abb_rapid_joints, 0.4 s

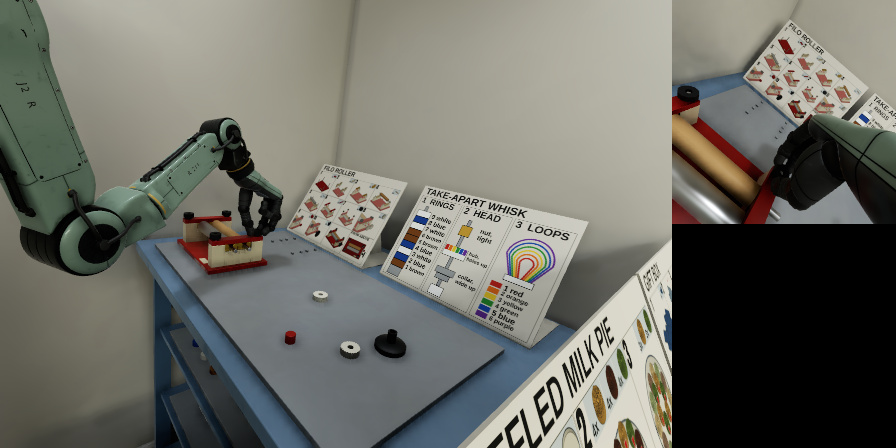R joints -26 10 114 -13 -90 18, 573 204 113, 0 0 -100, 100 5 0, 16, tips 20 38 148, 31 73 149, 8 73 150, -13 52 67. Torso joints 741. Base. Camera 123 -541 370, 68 69 -25, 73 -68 13
MoveAbsJ [-25.6,10.2,114.1,-13.4,-89.8,18.4], vmax, fine, tool0;
g_MoveTo 15.9;
Set_thumb [19.8,38.1,147.8];
Set_index [31.3,72.9,149.3];
Set_middle [7.5,73.2,149.5];
Set_ring [-13.3,51.5,67.3];
Set_torso [741.0];
Set_base [0.0,0.0,0.0];

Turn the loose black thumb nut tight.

MoveAbsJ [-29.0,11.5,112.5,-22.1,-93.6,31.4], vmax, fine, tool0;
g_MoveTo 1.1;
Set_thumb [21.8,64.1,137.8];
Set_index [28.9,60.0,144.5];
Set_middle [7.0,60.1,143.4];
Set_ring [-13.3,51.8,67.1];
Set_base [0.1,0.0,0.0];
